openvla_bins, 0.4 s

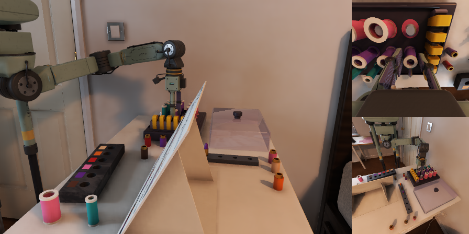R -7 -21 1073, 0 96 28, -20 27 -94, 39. Base. Camera 377, -1 -96 -28

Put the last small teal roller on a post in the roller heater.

127 115 124 128 128 128 83 128 128 128
